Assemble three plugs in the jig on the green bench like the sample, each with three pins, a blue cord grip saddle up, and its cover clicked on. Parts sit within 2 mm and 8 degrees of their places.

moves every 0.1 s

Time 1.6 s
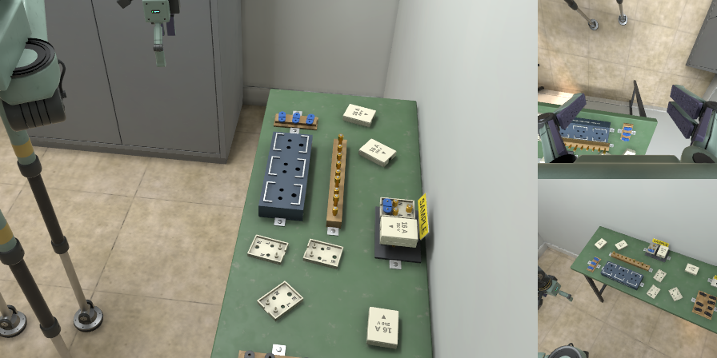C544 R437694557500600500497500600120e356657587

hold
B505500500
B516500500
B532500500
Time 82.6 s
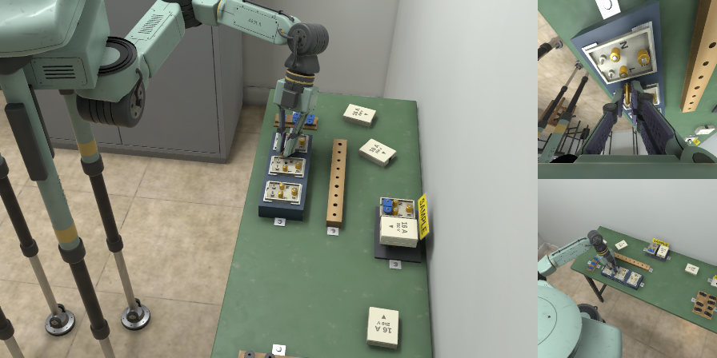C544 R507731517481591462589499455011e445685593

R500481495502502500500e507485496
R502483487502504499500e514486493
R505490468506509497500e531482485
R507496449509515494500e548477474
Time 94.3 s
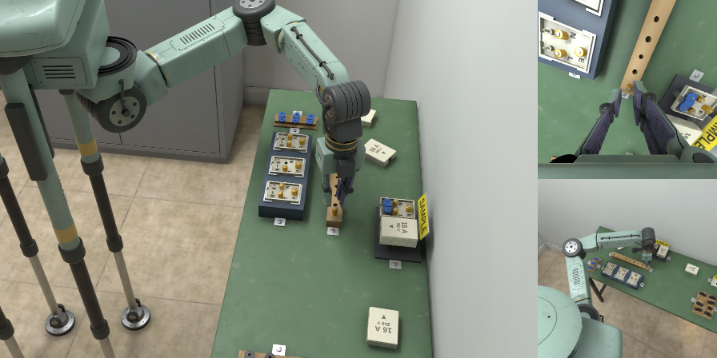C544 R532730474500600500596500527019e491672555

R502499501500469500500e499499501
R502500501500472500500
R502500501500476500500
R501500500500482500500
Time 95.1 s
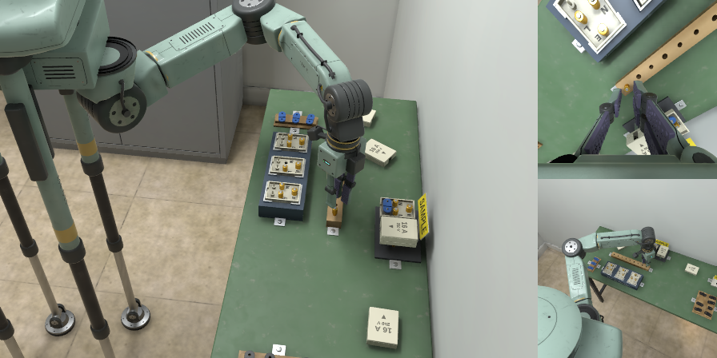C544 R532730474500600500574500567019e491671555

hold
R499507500
R499514500
R499516499
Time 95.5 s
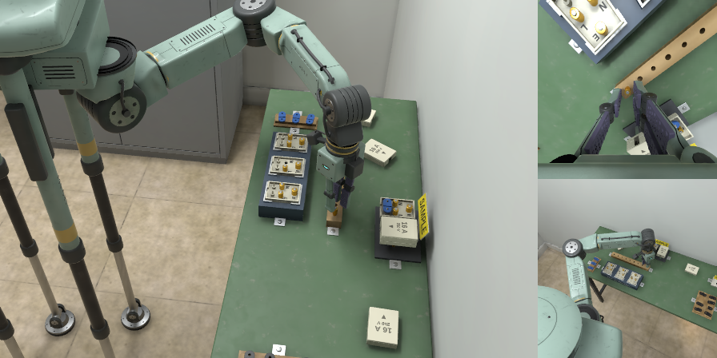C544 R532733474500600500574500567019e491673555

R499512499
R499506500
hold
hold
R500500500500500500489
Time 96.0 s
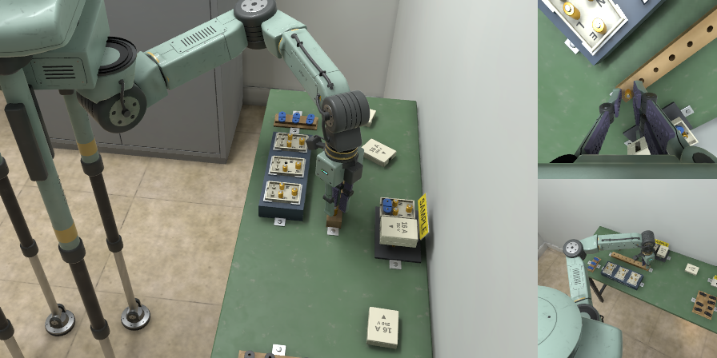C544 R532736474500600500574500567019e491675555

hold
hold
hold
hold
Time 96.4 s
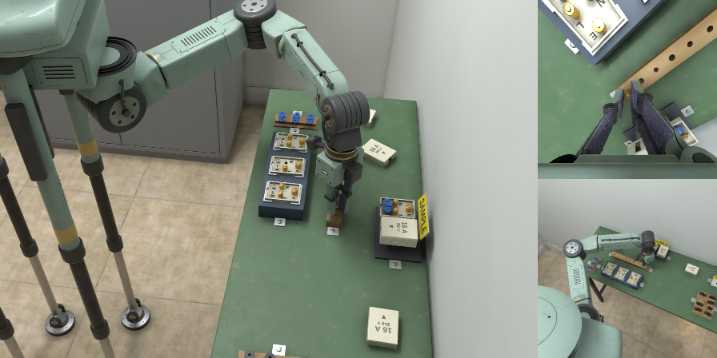C544 R532736474500600500574500567010e491675555

hold
hold
hold
R500493500
R500484501
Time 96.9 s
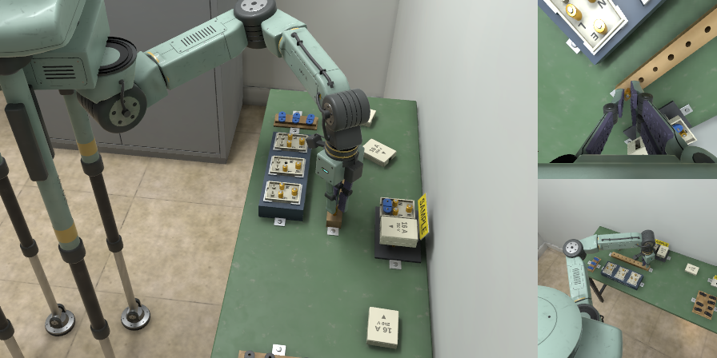C544 R532734474500600500574500567010e491674555

R496472507e492482505
R489465516e485479513
R478472531
R469486545
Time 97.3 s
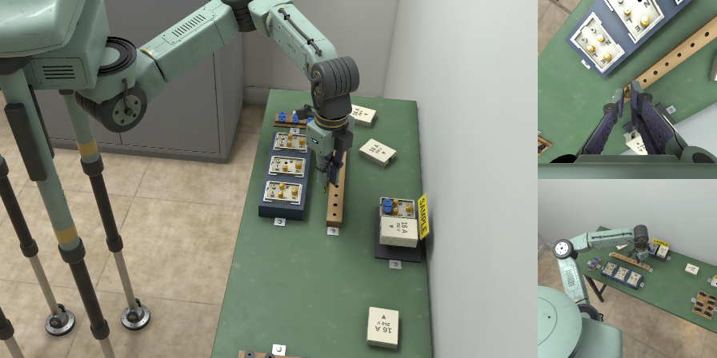C544 R525722484501600500574500567010e485668562

R465496552e457501544
R463500553e451503544
R467501546e454504536
R473501539e460506528
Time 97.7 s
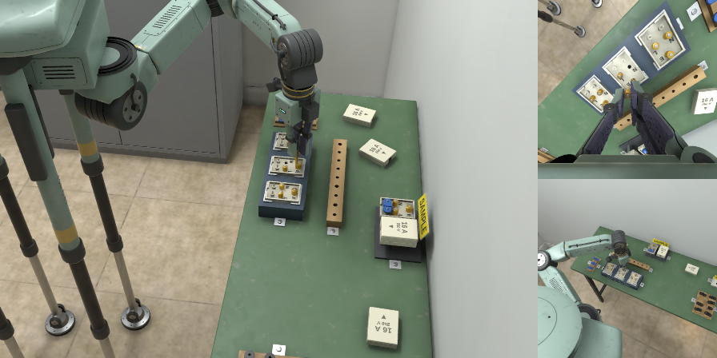C544 R511721505501600499574500567010e465669580

R483501524
R491502512
hold
R500502501
